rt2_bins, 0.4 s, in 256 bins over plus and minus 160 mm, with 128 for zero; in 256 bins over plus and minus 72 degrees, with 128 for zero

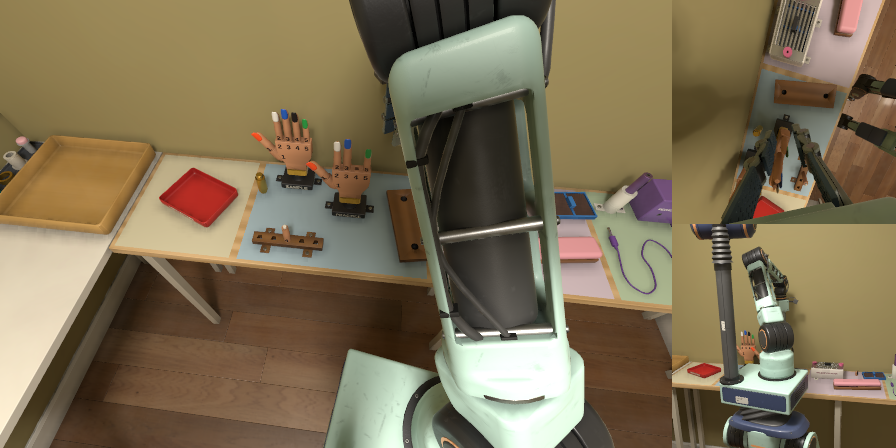R 538 179 268, 2 -2 -100, -77 -64 -1, 30. Base. Camera -12 154 728, 53 14 -84, 26 -96 0

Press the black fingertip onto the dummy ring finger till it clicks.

0 150 55 98 123 131 198 200 128 128 128
